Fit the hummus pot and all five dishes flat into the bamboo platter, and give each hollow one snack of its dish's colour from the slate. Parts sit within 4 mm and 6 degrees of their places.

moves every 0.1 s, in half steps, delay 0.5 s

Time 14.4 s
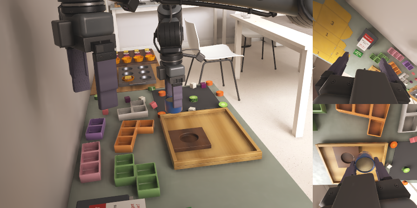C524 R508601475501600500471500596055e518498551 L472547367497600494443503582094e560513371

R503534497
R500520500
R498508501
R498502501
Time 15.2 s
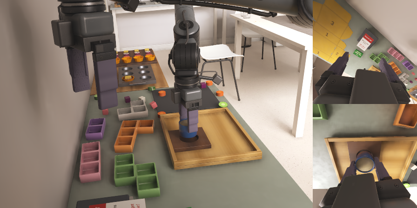C524 R516613458501600500470500596055e518508534 L472547367497600494443503582094e560513371

hold
R502502499502500499500
R504506498
R503508497502500499500
R501508497
R499510498
R500510500
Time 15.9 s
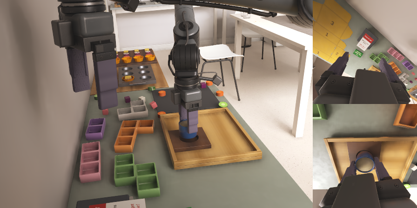C524 R516613459501600500471500596055e518508534 L472547367497600494443503582094e560513371

R500510500
R500510500
R500510500
R500508500
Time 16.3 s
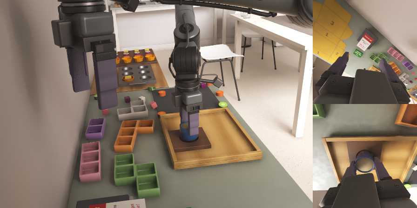C524 R517616458501600501470499596055e519508531 L472547367497600494443503582094e560513371

hold
R500500500
hold
hold
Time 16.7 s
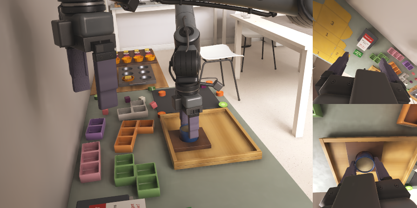C524 R517618458501600501470499596055e519509530 L472547367497600494443503582094e560513371

hold
hold
hold
R500500500500500500511
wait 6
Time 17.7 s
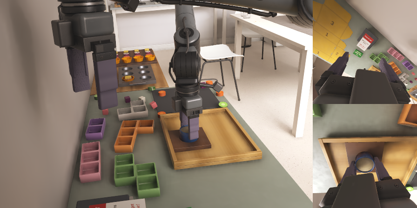C524 R517618458501600501470499596055e519509530 L472547367497600494443503582094e560513371

hold
R500488500
R498474501
R488460499
R474452496500502500460
R449458490499502503460
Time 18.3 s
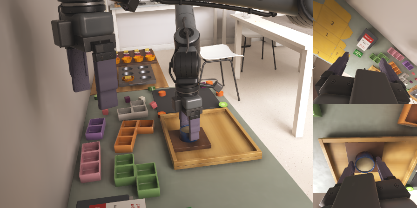C524 R517618458501600501470499596066e519509530 L472547367497600494443503582094e560513371

R428474486500504504460
R411488483500504504500
R406496481497504503500
R403498480497506503500
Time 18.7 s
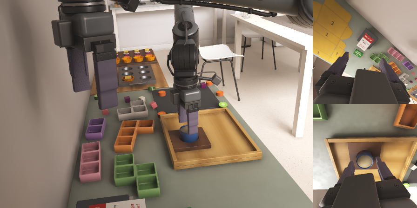C524 R515611458501600501471499596066e519508533 L472547367497600494443503582094e560513371

R401500481498506505500
R401500479498504505473e468512464
R401500481500504504500
R400500482500506504500
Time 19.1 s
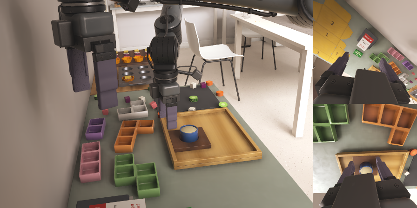C524 R499606455499600501473499596066e518508533 L472547367497600494443503582094e560513371

R404500482498506505500
R409502482498504505500
R416506483500504504500
R425512485500504504500
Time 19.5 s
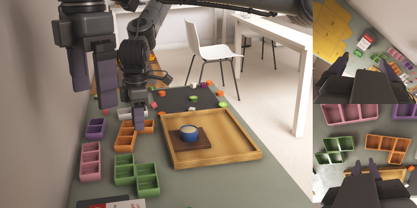C524 R477606450495600499477500597026e514511525 L472547367497600494443503582094e560513371

R439518490
R463526495
R483528497
R497520499
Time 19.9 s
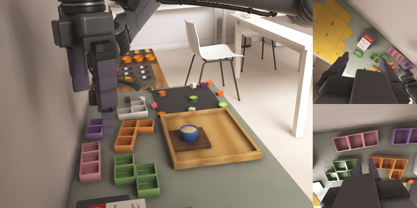C524 R453607446492600499481500598023e504513513 L472547367497600494443503582094e560513371

R500510500
R500504500
hold
hold
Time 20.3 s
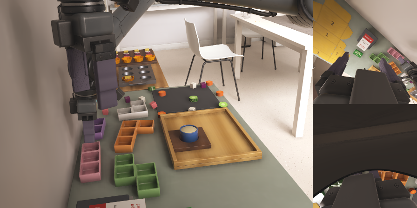C524 R444612444491600499482500598023e498513508 L472547367497600494443503582094e560513371

R501512502
R500526504
R497538503
R496546502
R498540501
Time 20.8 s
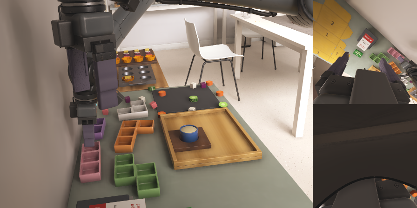C524 R444614444490600498482500598023e497513506 L472547367497600494443503582094e560513371

R498528501498500501500
R498516501
R500504500
hold
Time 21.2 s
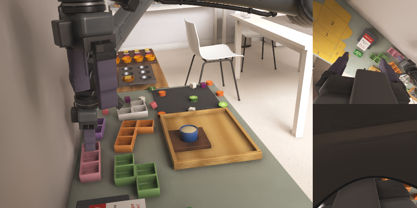C524 R444619445490600499482500598023e495512503 L472547367497600494443503582094e560513371

R501500502500500500496
hold
hold
hold
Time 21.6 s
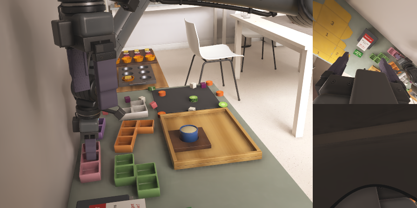C524 R443626445490599498482500598023e492512499 L472547367497600494443503582094e560513371

R500500500500500500496
R500500500500500500496
R500500500500500500496
R500500500500500500496
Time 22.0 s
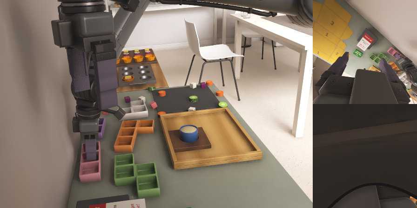C524 R443626445490599498482500598023e492512499 L472547367497600494443503582094e560513371

R500500500500500500497
R500500500500500500497
hold
R500500500500500500497
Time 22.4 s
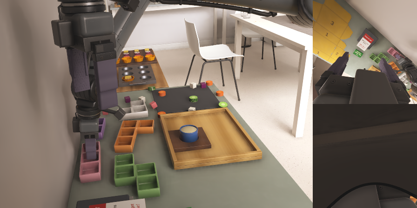C524 R443626445490599498482500598015e492512499 L472547367497600494443503582094e560513371

hold
hold
hold
hold
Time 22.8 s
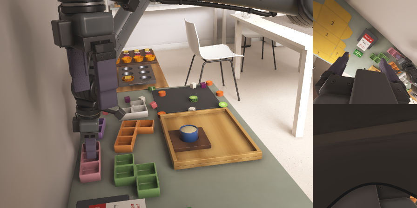C524 R443626445490599498482500598008e492512499 L472547367497600494443503582094e560513371

R502486499
R503472501
R505452502
R512436501500496500500e520504550
R528434498500486500500
R547440496500476500500
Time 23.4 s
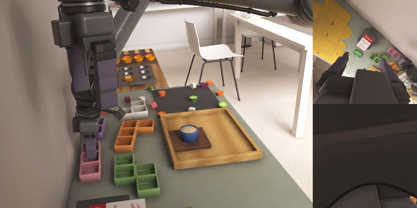C524 R443626445490599498482500598007e492512499 L472547367497600494443503582094e560513371

R569456493500462500500
R584472493500452500500
R594486490500444500500
R602494489500440500500
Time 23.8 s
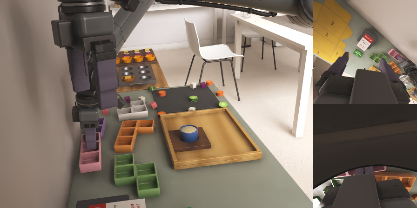C524 R445616445490599498481500598007e496513507 L472547367497600494443503582094e560513371

R602498489499440498500
R602500489499440498500
R602500489500438500500
R602500489500438500500
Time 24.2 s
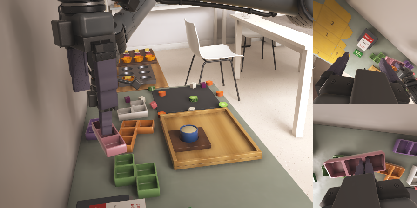C524 R462605444491599495450500587007e502511521 L472547367497600494443503582094e560513371

R601500490499440498500
R599502491499442498500
R590510490499448498500e480502476
R579520491499454498500
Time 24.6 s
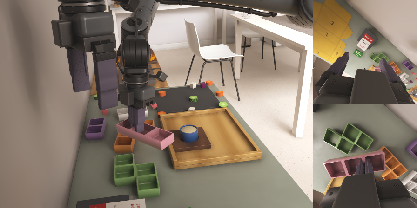C524 R485605441494599491416500554007e499509526 L472547367497600494443503582094e560513371

R558530492500466500500
R539536493500478500500
R519538494
R504534494
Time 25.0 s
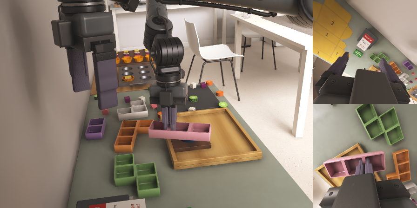C524 R508606439499599490401500511007e495509523 L472547367497600494443503582094e560513371

R501522497
R500510500
hold
hold
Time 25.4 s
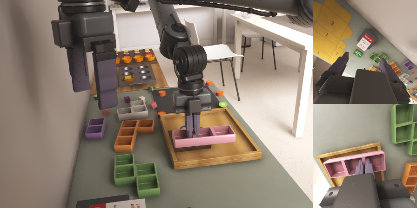C524 R519613438501599490401500488007e495511516 L472547367497600494443503582094e560513371

hold
R500502500
R500506500
R501510502
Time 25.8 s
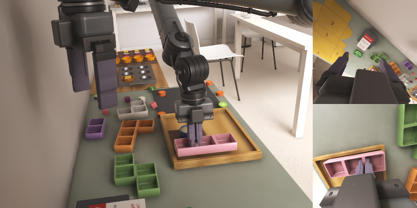C524 R519617437501599490401500488007e496511514 L472547367497600494443503582094e560513371

R499510503
R499510503
R500510500
R502510499
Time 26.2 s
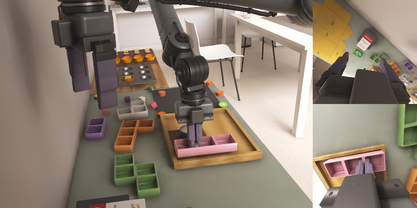C524 R519618437501599489401500488007e496512513 L472547367497600494443503582094e560513371

R500510500
R500510500
R500508500
hold
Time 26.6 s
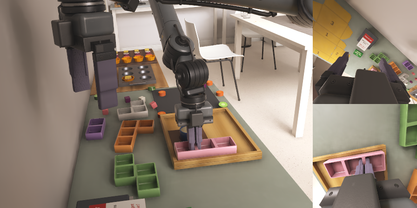C524 R519621437501599490401500488007e496512512 L472547367497600494443503582094e560513371

hold
R502502499500500500512
hold
hold
